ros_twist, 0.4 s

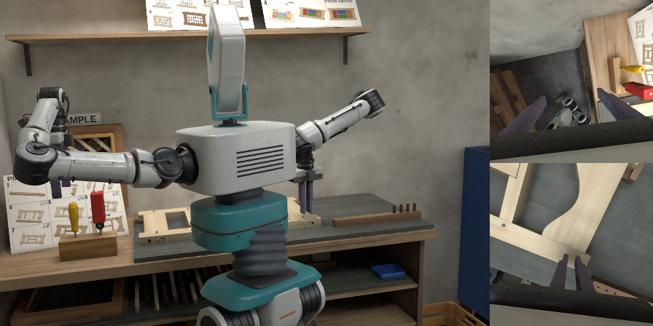R 220 -458 80, 0 0 -100, -18 -98 0, 18. L 330 419 306, 0 0 -100, 88 -47 0, 128. Base. Camera -1072 835 620, 78 -60 -19, -62 -79 -4

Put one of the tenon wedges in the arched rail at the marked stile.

right_twist: {linear: {x: -0.048, y: -0.068, z: 0.044}, angular: {x: 0.00, y: 0.00, z: -0.06}}
right_gripper: {position: 0.021}
left_twist: {linear: {x: 0.000, y: 0.000, z: 0.000}, angular: {x: 0.00, y: 0.00, z: 0.00}}
left_gripper: {position: 0.128}
cmd_vel: {linear: {x: 0.000, y: 0.000}, angular: {z: 0.000}}
